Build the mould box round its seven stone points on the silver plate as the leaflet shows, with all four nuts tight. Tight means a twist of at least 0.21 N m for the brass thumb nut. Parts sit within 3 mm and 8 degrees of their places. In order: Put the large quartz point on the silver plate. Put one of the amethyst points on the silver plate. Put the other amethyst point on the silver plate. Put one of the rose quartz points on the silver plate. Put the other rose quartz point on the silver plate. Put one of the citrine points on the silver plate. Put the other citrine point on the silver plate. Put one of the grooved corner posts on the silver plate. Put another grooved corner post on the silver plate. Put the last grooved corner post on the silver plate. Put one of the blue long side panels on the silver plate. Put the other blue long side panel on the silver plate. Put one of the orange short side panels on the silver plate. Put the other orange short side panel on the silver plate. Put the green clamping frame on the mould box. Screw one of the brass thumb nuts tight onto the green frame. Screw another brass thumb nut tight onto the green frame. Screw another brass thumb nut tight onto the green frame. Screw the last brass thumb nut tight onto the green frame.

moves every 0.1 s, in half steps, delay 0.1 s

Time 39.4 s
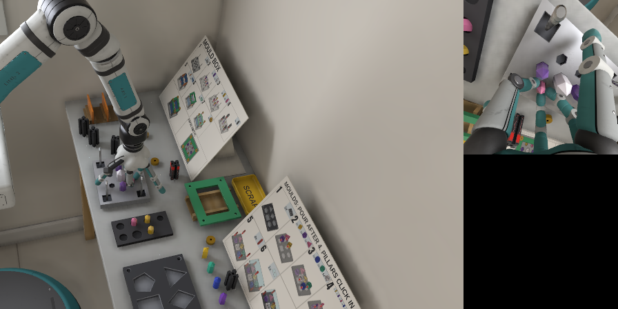C547 R474825517500600500503500600019t500482647i597468641m510513646r490514647l402468641e440669494

Ri510497492m501502500r499502500l491497493
R498486499i509497493l489496491
R498468499i507498494l491497492
R499444497
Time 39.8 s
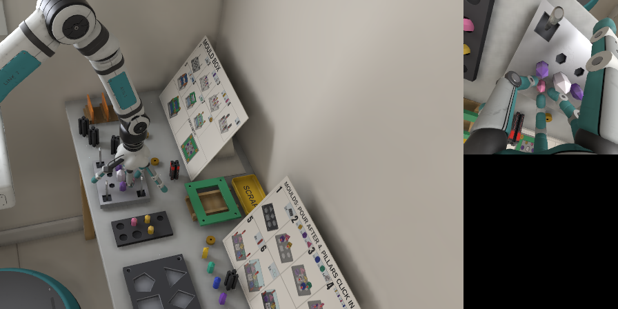C547 R474822517500600500504500600026t500479646i610464632m512516646r488517647l392465634e438666493

R499424497l496499496
R503418481l496499496
R507426454l497499498
R512448429l498499498
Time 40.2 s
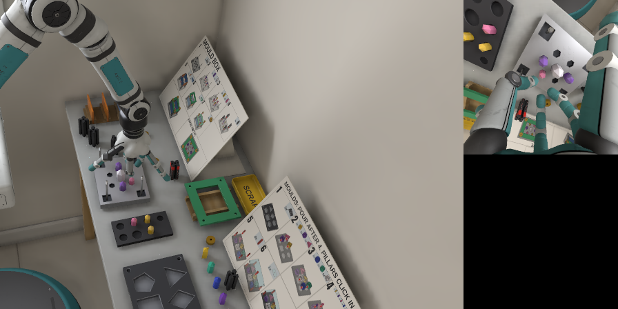C547 R475807514500600500503500600026t500479646i613464629m512517646r488517647l391465633e432658488

R516478413l496499496
R518506405
R518526405
R516538413
